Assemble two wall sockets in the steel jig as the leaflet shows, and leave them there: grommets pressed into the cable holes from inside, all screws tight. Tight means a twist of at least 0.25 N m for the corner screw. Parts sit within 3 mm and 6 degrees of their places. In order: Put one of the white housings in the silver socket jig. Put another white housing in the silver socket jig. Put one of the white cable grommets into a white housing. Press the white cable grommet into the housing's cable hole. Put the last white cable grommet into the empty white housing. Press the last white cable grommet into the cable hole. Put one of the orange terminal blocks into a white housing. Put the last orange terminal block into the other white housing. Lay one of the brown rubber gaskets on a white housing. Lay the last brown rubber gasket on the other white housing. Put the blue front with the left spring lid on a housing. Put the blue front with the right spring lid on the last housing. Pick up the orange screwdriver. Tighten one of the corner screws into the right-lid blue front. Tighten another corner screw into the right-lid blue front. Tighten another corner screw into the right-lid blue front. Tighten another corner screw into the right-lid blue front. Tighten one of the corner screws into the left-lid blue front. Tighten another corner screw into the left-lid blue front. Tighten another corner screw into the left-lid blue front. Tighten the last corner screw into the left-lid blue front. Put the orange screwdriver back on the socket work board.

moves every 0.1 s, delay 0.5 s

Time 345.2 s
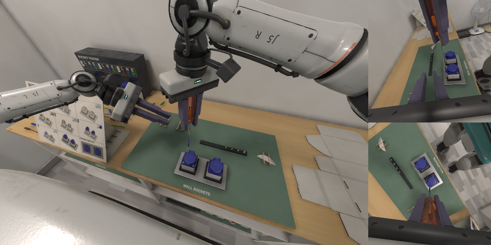C547 R505573313501600500415501447025e571521282 L488584331584555500487519403020e375545282

R500500500
R500503500
R500507500
R501510500
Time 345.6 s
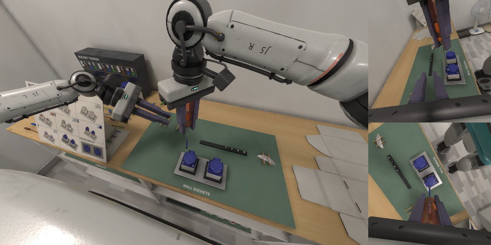C547 R504577313500600500416500445025e572523282 L488584331584555500487519403020e375545282

R500510500
R500508500
R500506500
R500505500
R500504500
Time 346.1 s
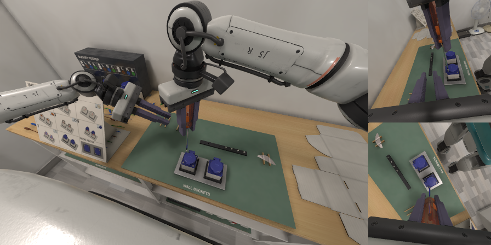C547 R504579313500600500416500445025e572524282 L488584331584555500487519403020e375545282

R500504500
R500503500
R500502500
hold
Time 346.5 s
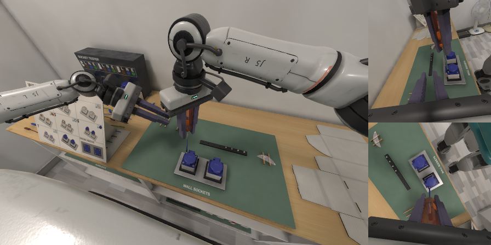C547 R504582313500600500416500445025e572526282 L488584331584555500487519403020e375545282

hold
R500504500
R500506500500504500500
R500507500500525500500
R500507500500548500500
R500507501499559499500
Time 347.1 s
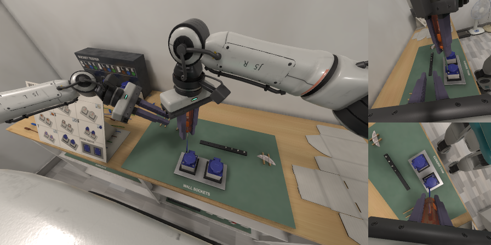C547 R504584313500600500416500445025e572527282 L488584331584555500487519403020e375545282

R500507501499561499500
R500507501499561499500
R501507500500561499500
R500507500500561499500
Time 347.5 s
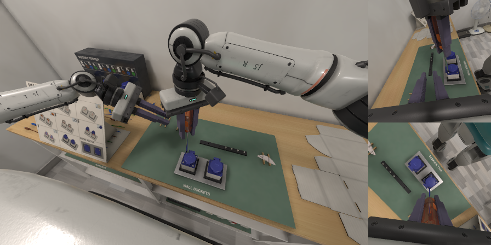C547 R504584313500600500405500468025e572527283 L488584331584555500487519403020e375545282

R501507500500561499500
R501507500500561500500
R501507500500561500500
R500507500500561499500
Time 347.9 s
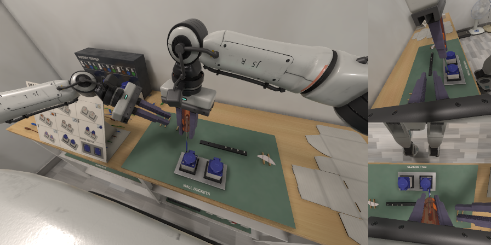C547 R504584314501600499416501554025e571525283 L488584331584555500487519403020e375545282

R500507500500561499500
R500507500500561499500
R500507500500561500500
R500507500500561499500
